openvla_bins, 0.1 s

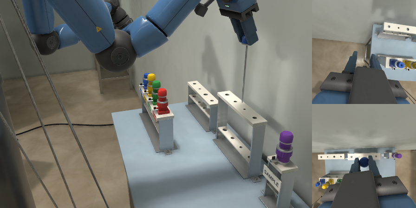R 242 -176 796, 44 72 53, 38 39 -84, 27. L -59 -237 1300, 55 72 43, 17 41 -90, 41. Base. Camera 584, -4 -90 -43

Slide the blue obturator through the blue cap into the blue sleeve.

117 122 139 128 122 125 2 128 128 128 128 128 128 110 128 128 128
